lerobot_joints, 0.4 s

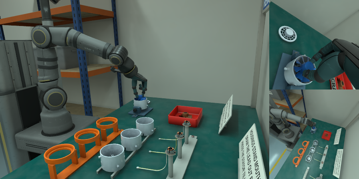R joints -55 -4 -43 116 33 44 -64, 424 155 83, 0 0 -100, 57 82 0, 10, tips 13 22 105, 14 52 106, 6 38 53. Torso joints 377. Base. Camera 708 -622 313, -36 90 -24, 93 36 -6
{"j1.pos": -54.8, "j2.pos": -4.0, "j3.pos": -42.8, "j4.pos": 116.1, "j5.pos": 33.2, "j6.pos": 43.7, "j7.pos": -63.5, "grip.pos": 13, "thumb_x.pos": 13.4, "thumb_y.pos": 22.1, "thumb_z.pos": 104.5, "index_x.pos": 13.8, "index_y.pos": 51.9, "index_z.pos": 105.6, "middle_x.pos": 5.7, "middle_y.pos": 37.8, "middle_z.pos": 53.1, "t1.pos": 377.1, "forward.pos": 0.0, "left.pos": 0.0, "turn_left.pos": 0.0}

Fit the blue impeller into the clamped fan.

{"j1.pos": -54.7, "j2.pos": -2.9, "j3.pos": -43.2, "j4.pos": 117.6, "j5.pos": 35.8, "j6.pos": 42.1, "j7.pos": -66.3, "grip.pos": 0, "thumb_x.pos": 14.3, "thumb_y.pos": 33.2, "thumb_z.pos": 101.8, "index_x.pos": 15.0, "index_y.pos": 41.6, "index_z.pos": 102.4, "middle_x.pos": 5.7, "middle_y.pos": 37.2, "middle_z.pos": 53.7, "t1.pos": 377.1, "forward.pos": 0.0, "left.pos": 0.0, "turn_left.pos": 0.0}
